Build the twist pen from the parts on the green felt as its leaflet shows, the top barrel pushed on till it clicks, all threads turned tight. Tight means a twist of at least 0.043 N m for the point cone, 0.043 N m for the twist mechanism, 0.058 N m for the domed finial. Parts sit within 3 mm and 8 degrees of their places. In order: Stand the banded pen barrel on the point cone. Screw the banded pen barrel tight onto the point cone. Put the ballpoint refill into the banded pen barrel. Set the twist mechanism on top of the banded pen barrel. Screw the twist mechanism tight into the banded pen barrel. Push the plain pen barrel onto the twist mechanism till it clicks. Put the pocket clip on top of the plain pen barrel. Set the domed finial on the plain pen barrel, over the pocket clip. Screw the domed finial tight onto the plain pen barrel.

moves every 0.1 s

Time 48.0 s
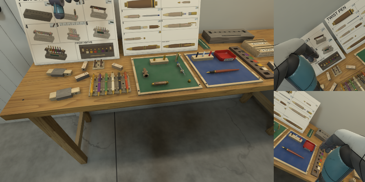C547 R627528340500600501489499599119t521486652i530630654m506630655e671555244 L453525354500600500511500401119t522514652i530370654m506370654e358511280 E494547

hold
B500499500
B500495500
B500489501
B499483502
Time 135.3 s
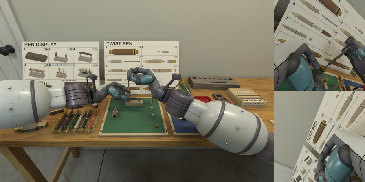C532 R489561386402485515515504599000t524548633i528567635m509555579e629593288 L491591387591541508513490401003t524459633i527429635m509444579e357547288 E500532

hold
hold
R499503501500500499500
R498505501499500497500
R498506501499500497500e501495502
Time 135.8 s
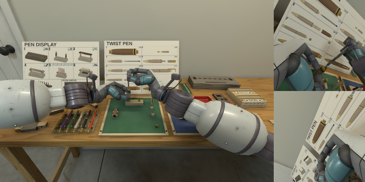C532 R489562386402487515515504599000t524548633i528567635m509555579e629592288 L491591387591541508513490401003t524459633i527429635m509444579e357547288 E500532

R499505500500500497500
R499506500e498505498
R500503500500500499500e498506498
R500504500e497508498
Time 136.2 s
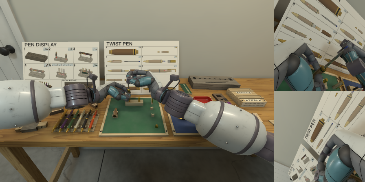C532 R489565386402490515515504599000t524548633i528567635m509555579e628593288 L491591387591541508513490401003t524459633i527429635m509444579e357547288 E500532

R500504500e498506498
R501505500500500497500e502497500
R502504500500500493500e507485503
R502504500499501489500e511474506
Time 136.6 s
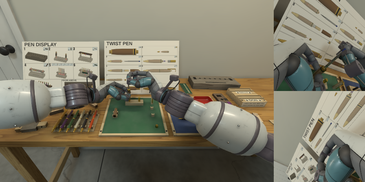C532 R489566386401494516515504599000t524548633i528567635m509555579e629592288 L491591387591541508513490401003t524459633i527429635m509444579e357547288 E500532

R501505500499501487500t501502499i501497499m500500501
R501506500499500485500i501497498m500500503
R502507501499500485500
R502506501499500485500
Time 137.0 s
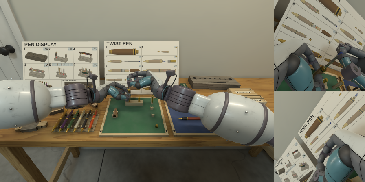C532 R489569386402512516517502599000t525547633i528567636m509555581e633577291 L491591387591541508513490401003t524459633i527429635m509444579e357547288 E500532

R501506500499501486500t501504498i501496498
R501504500499501489500
R500505499499500493500t501506497i501494497m500500499
R500504500
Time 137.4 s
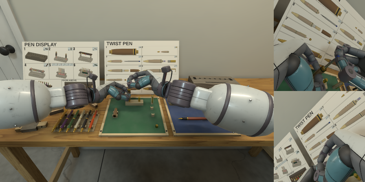C532 R490572386405526517518500598000t525547633i528567636m509556581e635567294 L491591387591541508513490401003t524459633i527429635m509444579e357547288 E500532

R500503501500500501500m500500498
R500502500
hold
hold
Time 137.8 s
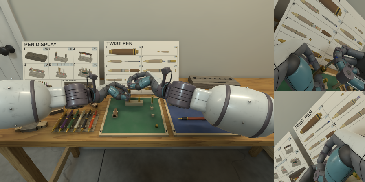C532 R490573386405525517518501598000t525547633i528567636m509556580e635568294 L491591387591541508513490401003t524459633i527429635m509444579e357547288 E500532

R500500500
hold
R500502500
R500504500e500500500
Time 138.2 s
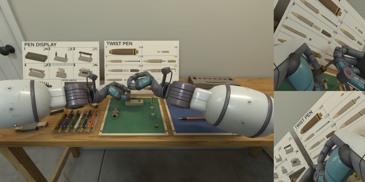C532 R490573386405525517518501598000t525547633i528567636m509555580e635569294 L491591387591541508513490401003t524459633i527429635m509444579e357547288 E500532

R500508501e500503499
R501511501501500500500e499507498
R501512500
R501512500
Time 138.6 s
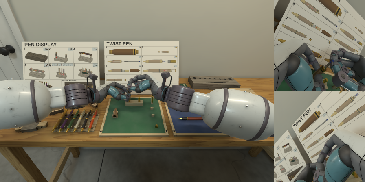C532 R490577386405525517518500598000t525547633i528567636m509555580e634571293 L491591387591541508513490401003t524459633i527429635m509444579e357547288 E500532

R500509501
R500507501
R500505500
R500504500
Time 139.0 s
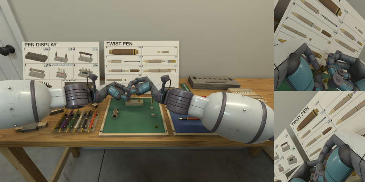C532 R490580387405525517518500598000t525547633i528567636m509555580e634573292 L491591387591541508513490401003t524459633i527429635m509444579e357547288 E500532

hold
hold
hold
Rt500503499i500497499 Lt500492497i502509495m500501501
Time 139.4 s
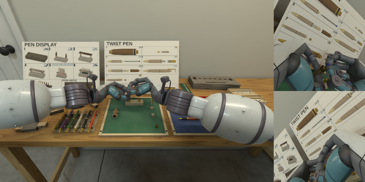C532 R490581387405525517518500598000t525547633i528567636m509555580e634574292 L491591387591541508513490401003t524459633i527429635m509444579e357547288 E500532

Rt500501500i500499500 Lt501486494i503514492
Rt500499500i500501500 Lt502483492i504517490
Lt502483493i503517490m500500499
Rt500498500i500502500 Lt503483492i504518489m500499499
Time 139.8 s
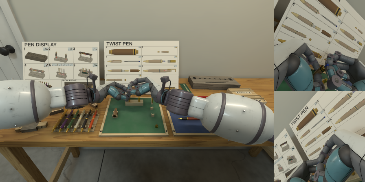C532 R490581387405525517518500598000t525546634i528568636m509555580e634574292 L491591387591541508513490401000t523457632i527429635m509445579e357547288 E500532

Rt500498500i500502500 Lt503481492i504520488
Rt500495500i500506500m500500501
Rt500492500i499509500m500499506
Rt499494500m500500507
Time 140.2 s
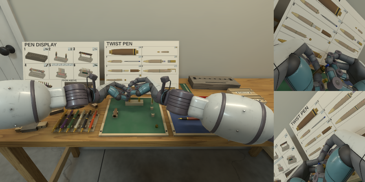C532 R490581387405525517518500598005t525540634i528576636m509555583e634574292 L491591387591541508513490401000t523457632i528429636m509444579e357547288 E500532

Ri498504500m500500508
Ri499502499m500500507
Rm500499505
Rm500500503
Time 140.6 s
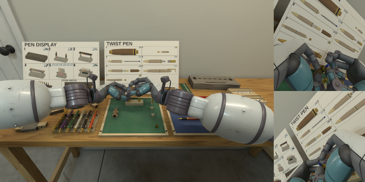C532 R490581387405525517518500598008t524538634i526579635m509554592e634574292 L491591387591541508513490401000t523457632i528429636m509444579e357547288 E500532

hold
Rm500500501
hold
R503500500
R507499499
R514497498
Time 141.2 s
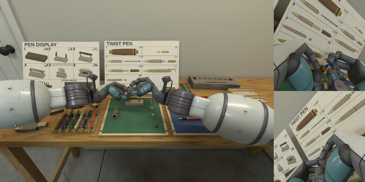C532 R492581386405525518518500598008t524538634i526579635m509554593e635574292 L491591387591541508513490401000t523457632i528429636m509444579e357547288 E500532

R519494497500500499500
R519493497499499494500 Lt504482492i503520487
R515491499498499485500e511452503
R511490501497499479500e506446508
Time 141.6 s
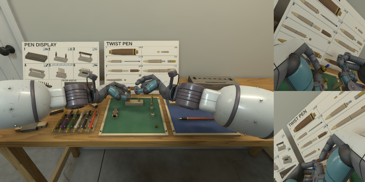C532 R498578386407533517518499598008t524538634i526579635m509554593e640564290 L491591387591541508513490401000t523457632i528429636m509444579e356547288 E500532

R509490501496499474500e499449511
R508491502495498468500e492456515
R507489502494498463500e482458522
R505490501494497461500
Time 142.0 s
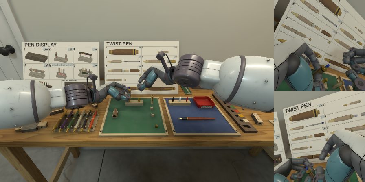C532 R503576386427568513516498599008t524538634i526579635m509554593e637546295 L491591387591541508513490401000t523457632i528429636m509444579e357547288 E500532

R504489502494497460500
R504490503494498460500
R503494502494498461500e453447530
R502501502495498462500
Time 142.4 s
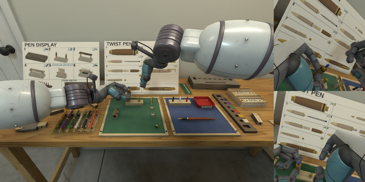C532 R506574386471596504511499599008t524538634i526579635m509554593e623527306 L491592387591541508513490401000t523457632i528429636m509444579e357547288 E500532

R499511503496499469500
R496523502498500481500
R495531502
R495534501500500498500e492513507 Lt505482492i503520486
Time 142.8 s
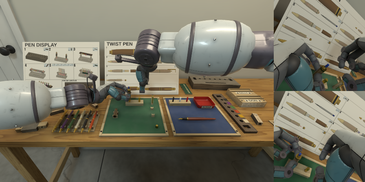C532 R507582387500600500510500599008t524538634i526579635m509554593e611522313 L491592387591541508513490401000t523457632i528429636m509444579e357547288 E500532

R495531500e494510505
R494525500
R495516500
R498509500
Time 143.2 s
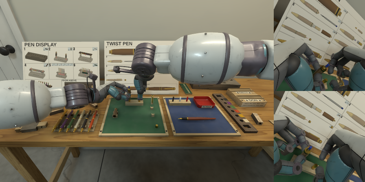C532 R505592387500600500510500600008t524538634i526579635m509554593e608526315 L491591387591541508513490401000t523457632i528429636m509444579e357547288 E500532

hold
hold
hold
R499502500
R499504500
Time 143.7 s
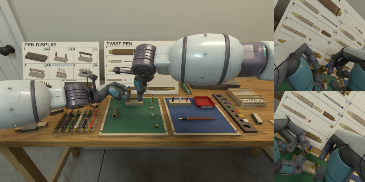C532 R505593387500600500510500599008t524538634i526579635m509554593e608526315 L491591387591541508513490401000t523457632i528429636m509444579e357547288 E500532

R499507500
R499509500
R499510500
R499510501
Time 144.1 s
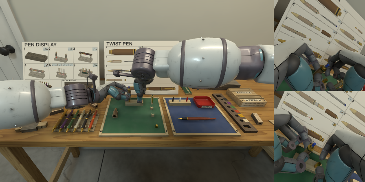C532 R504596387500600500510500599008t524538634i526579635m509554593e608528316 L491591387591541508513490401000t523457632i528429636m509444579e357547288 E500532

R499508501
R500506500
R500503499
hold
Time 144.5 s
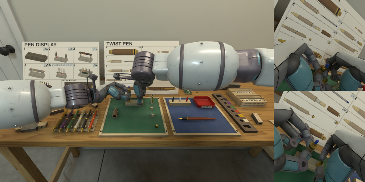C532 R504599387500600500510500599008t524538634i526579635m509554593e608530316 L491591387591541508513490401000t523457632i528429636m509444579e357547288 E500532

hold
hold
Rt500504499i500497500
Rt500505499i500495500
hold
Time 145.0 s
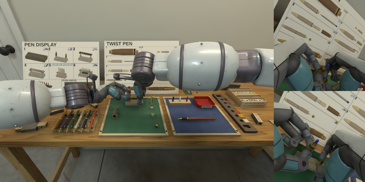C532 R504599387500600500510500599003t524541633i527575635m509554593e608530316 L491591387591541508513490401000t523457632i528429636m509444579e357547288 E500532

Rt500503500i500495500
Ri500495500 Lt506482492
Rt500502500i501495500
Rt500499500i500499500
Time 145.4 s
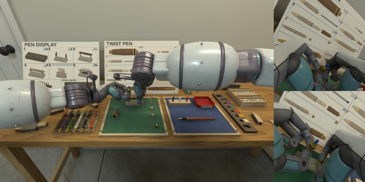C532 R504599387500600500510500599000t524543633i527571636m509554593e608530316 L491591387591541508513490401000t524457632i528429636m509444579e357547288 E500532

Rt500502498i500498498m500500499
Rt501505497i501495497m500499496
Rt501507496i501493496
R500498500t501506497m500500496
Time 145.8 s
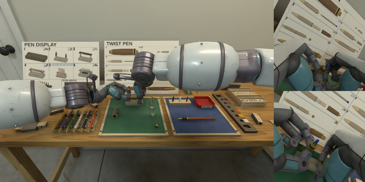C532 R504599387500600500510500599000t524544632i527570635m509554590e608530316 L491591387591541508513490401000t524457632i528429636m509444579e357547288 E500532

R500494500t501507498i501493497m500500496
R500489500m500500496
R499486500m500500496e500491499
R499480500500495500500m500500496e505488496
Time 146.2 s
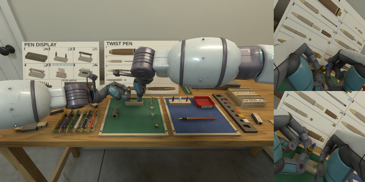C532 R504595387500600500510500599000t524545632i527570635m509554585e608528316 L491591387591541508513490401000t524457632i528429636m509444579e357547288 E500532

R500470500500487500500i502492496m500500496e511485492
R501460500500477500500e519485487
R499455500500467500500m500501497e520486486
R496460500500461500500e519491487
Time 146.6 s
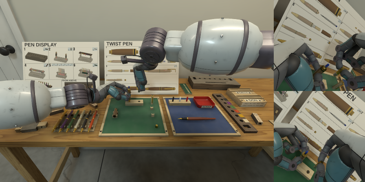C532 R504581387501600500481500598000t524545632i528570635m509554580e613522312 L491591387591541508513490401000t524457633i528429636m509444579e357547288 E500532

R490474500500458501500e512502493
R486484502501458501500e506509498
R484492502501458501500
R483493502501458502500
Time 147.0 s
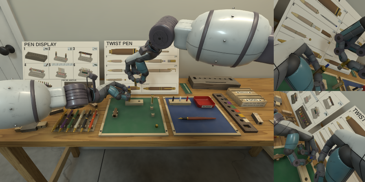C532 R499572387501600502431499572000t524545632i528570635m509555579e616523310 L491591387591541508513491401000t524457632i528429636m509444579e357547288 E500532

R483494501501458502500
R483495501501459501500
R484497501501460501500e471520518
R486500501500469501500
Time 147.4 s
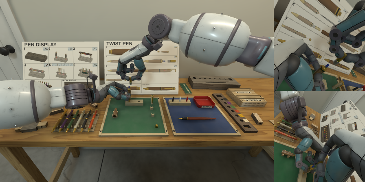C532 R492570388497600504402497518000t524545632i528570635m509555579e609533316 L491591387591541508513490401000t524457633i528429636m509444579e357547288 E500532

R492504501500484501500
R498507500499495500500 Lt506483493i504520485
R500504499
hold
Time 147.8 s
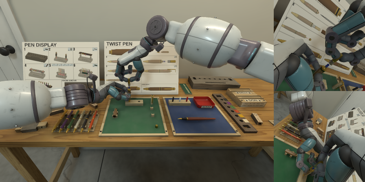C532 R491572388497600503400496509000t524545632i528570635m509555579e605536318 L491592388591541508513491401000t524457633i528429636m509444579e357547288 E500532

hold
hold
hold
R501501501500500502500
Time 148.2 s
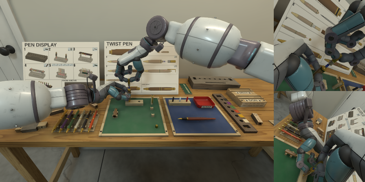C532 R491572388497600503401496509000t524545632i528570635m509555579e605536318 L491592388591541508513491401000t524457633i528429636m509444579e357547288 E500532

R501503502500500503500
R501504502
R500504500
R499504499
